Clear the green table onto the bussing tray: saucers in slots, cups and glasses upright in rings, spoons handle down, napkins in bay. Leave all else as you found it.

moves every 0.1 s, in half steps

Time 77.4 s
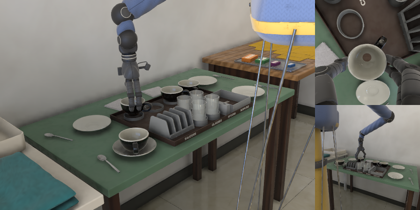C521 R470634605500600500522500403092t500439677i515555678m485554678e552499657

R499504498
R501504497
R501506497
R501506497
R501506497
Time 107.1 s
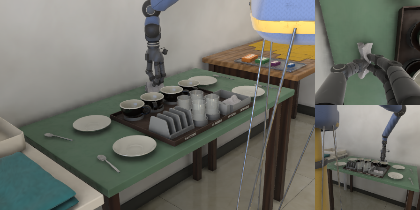C521 R494639686500600501560501420000t500490676i515507677m485507678e580486667

R514424485
R539418469499498498500
R563420453499496498500
R584438439
R591456430497496499500
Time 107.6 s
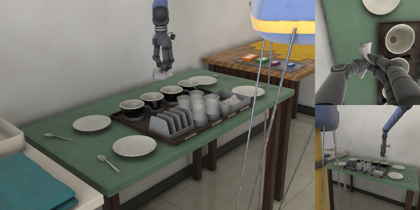C521 R506619677500600501561501421000t500490676i515507677m485507678e599475670

R597474426497494499500
R598486426
R600496425497496499500
R600502425499494498500
R600508425
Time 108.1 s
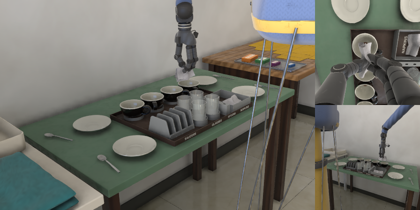C521 R532616657500600501565501424000t500490676i515507677m485507678e621468669

R598512426497496499500
R598518426498496501500
R597524426498496501500
R593532429498496501500
R584540439498496501500
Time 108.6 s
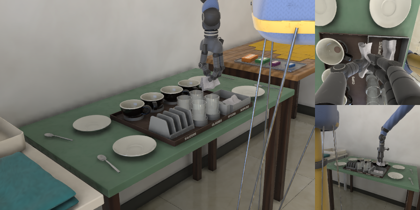C521 R559622637500600501567501426000t500490676i515507677m485507678e635464667

R560546456499496498500
R530550476
R512556490
R501556497
R501548497e469522508
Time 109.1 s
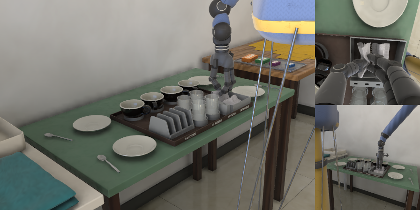C521 R567637631501600500568499427000t500490676i515507677m485507678e631469667

R501540497
R501524497501500502500
hold
hold
hold
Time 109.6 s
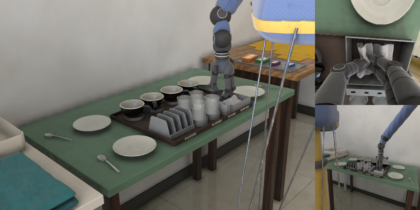C521 R567643631501600500568500427000t500490676i515507677m485507678e627472668

R499496498t500522488m500483491
Rt500513493i500492495m500492495
R499494498t500496498i500508499m500508499
R501492497t500484501i500519501m500518501
R501488497t500481501i500520501m500520501
R501480497i500516502
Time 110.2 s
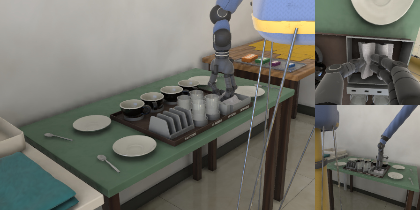C521 R567642631500600500568500427020t500478676i515521678m485520678e628471668

R501462497t500494501i500506501m500507501
R503448501500496500500m500502500
R510444514499484496500
R522450531497468490500m500499500
R544474562496454487500
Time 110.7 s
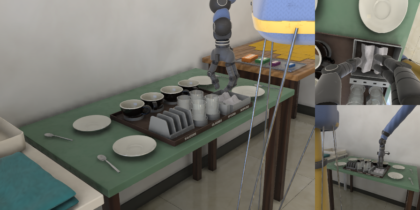C521 R569630635503600500577497436033t500472677i515527678m485527678e636465666

R559500589494446487500
R566524599492444488500
R561536590492446488500
R542538560495456489500
R522534531496468493500
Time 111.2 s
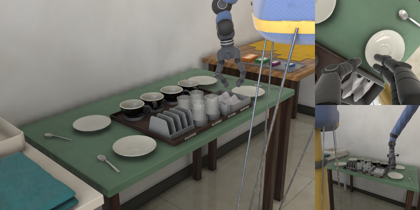C521 R585637658515599497597485480032t500472677i515527678m485526678e637464666

R509518510499482496500
hold
hold
R501498497
R501502497
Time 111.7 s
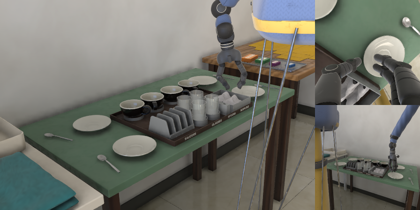C521 R586639659517599498598483488032t500472677i515527678m485526678e635465666

R501514497499500498500
R504526499
R506528498
R508522498
R511512496
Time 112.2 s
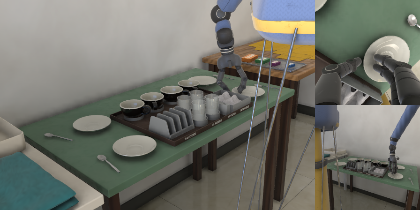C521 R587646659518598497598482488032t500472677i515527678m485526678e631469667

R511504495
R511500495
R505500496
hold
hold
Rt500505500i500494500m500495500
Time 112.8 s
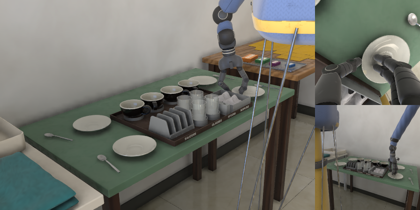C521 R588646659517598498598483488032t500472677i515527678m485526678e632469667

hold
Rt500505500i500494500m500495500
Rt500500499i500493500m500495500
Rt500500499i500493499m500495500
Ri500493499m500495500
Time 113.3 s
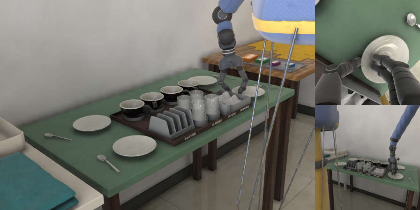C521 R588646659518598498598482488025t500473677i515522679m485519678e632469667

Rt500501500i500492499m500495500
Rt500501500m500494500
Ri500494500
Ri500494499m500493499
Ri500499499m500492499
hold
Rm500493499
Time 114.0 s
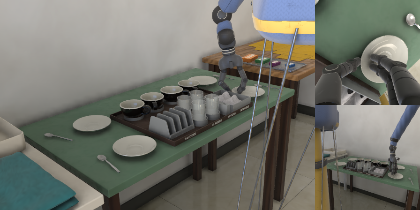C521 R589646659519598497598481488022t500472677i515516678m485516679e631469667

hold
Rm500492499
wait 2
Rt500502499m500491498
Rt500507498i500497499m500493497
Rt500516494i500490496m500486494
Rt500525490i500484493m500480491
Rt500526490i500485494m500477490
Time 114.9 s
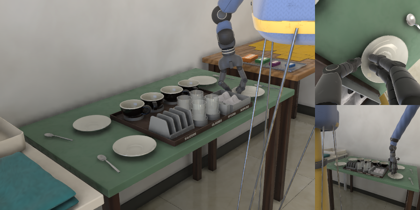C521 R588646659519598497597481489015t500474677i515510675m485513678e631469667

R499498496t500525490
R501488496m500481493
R501478497
R501470497m500485494
R501462497
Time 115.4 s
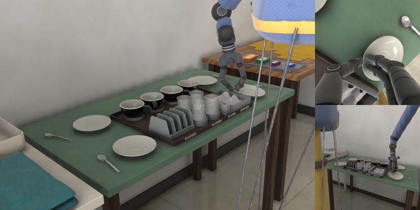C521 R589641659519598497597481489006t500478676i515507674m485506676e634467667

R499454498
R499446498502500508500t500521491i500488495m500485494
R505438496502500514500
R515430495503500522500t500517493i500487494m500485493e597438468
R527424494503500530500i500486494m500484492e612420455
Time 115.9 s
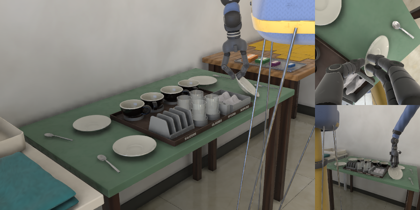C521 R590625659507600499599493488000t500484674i515507675m485505676e649455662

R533422492505502536500e614408444
R542422493504500541500e602398437
R542426493505500544500i500485493m500482492e596402431
R542436495506500546500e591422428
R536458493505500542500
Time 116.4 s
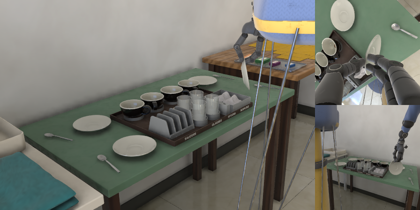C521 R599607658471595504595530488000t500484674i515506675m485505677e677431645

R521482494504498532500
R495488483502494520500
R463478463499490511500t500515494i500484492m500482490
R438464442497486505500e495496504
R423458426498482501500e490504507
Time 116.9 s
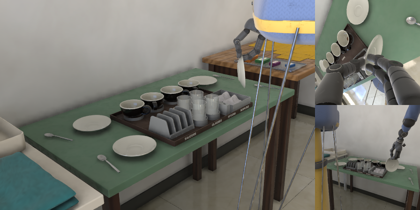C521 R592601648458591501591542496000t500483675i515506675m485505677e683427640

R417460421498480501500e483508514
R417464421496478501500e477512520
R417466421497478503500e474516523
R415468422497478503500e472524525
R415470422497478503500e469528528
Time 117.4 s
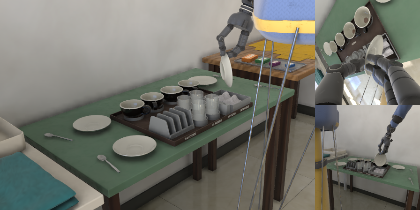C521 R569592627457590491589543514000t500483675i515506675m485505677e677430645

R414470420497478503500e463536530
R414470418497478505500
R414472420497480505500
R416476419497480505500
R416478417497478505500t500515494i500484491m500482490
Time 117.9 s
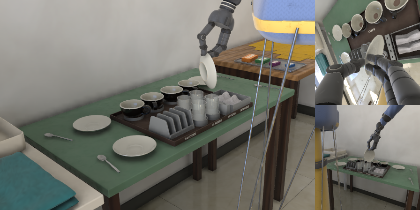C521 R546585605457588480583547530000t500483675i515506675m485504677e664441654

R414478420497478505500
R414480418496478508500
R414484418496480508500
R416486417498480507500
R415488415498478507500
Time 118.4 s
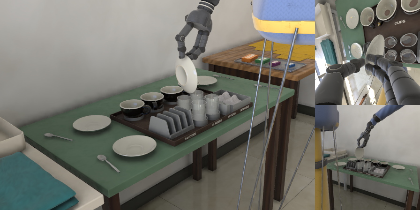C521 R522582583457585470573552545000t500483675i515505675m485504677e641458665

R415494415497480509500
R416504417497480509500
R421518422499482509500e393560512
R436530436499486509500e412550506
R463534461498490507500t500514495i500484491m500481490
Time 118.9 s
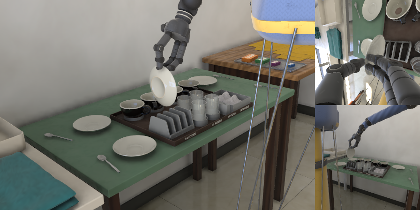C521 R501587563457581461560558554000t500483675i515505675m485504677e612476670

R488530481
R500512494
hold
hold
R501498497
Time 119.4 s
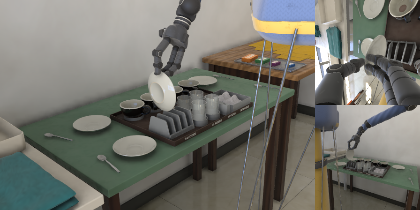C521 R501590562456581460559559555000t500482676i515505675m485504677e608479669

hold
hold
R503500497499496503500
R505506494497492505500
R507514496495494506500
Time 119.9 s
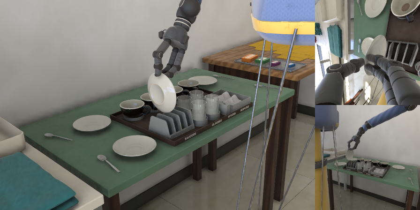C521 R501591562456579457556561556000t500482676i515505675m485503677e609479669

R505518496495496506500
R504526499497496503500i500483490m500482489
R502532499
R502536499
R506540500
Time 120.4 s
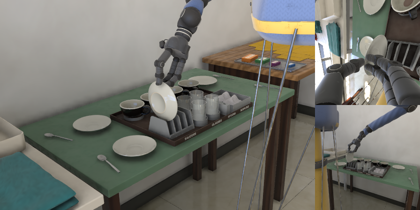C521 R502601562456578455554563556000t500482676i515504674m485503676e609483669

R509542501
R507544502
R504544501
R504540499
R503530497
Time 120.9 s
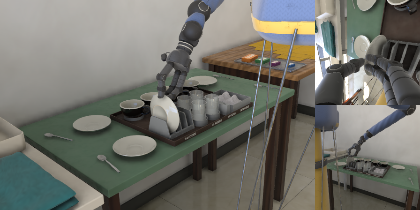C521 R503613562456578455554563556000t500481676i515504674m485503676e606488668

R501518497
R501506497
Ri500486492m500484491
hold
R502502499
Rt500514495i500490495m500488494
Rt500506498i500496498m500496498
R503500497t500499500i500501500m500501500
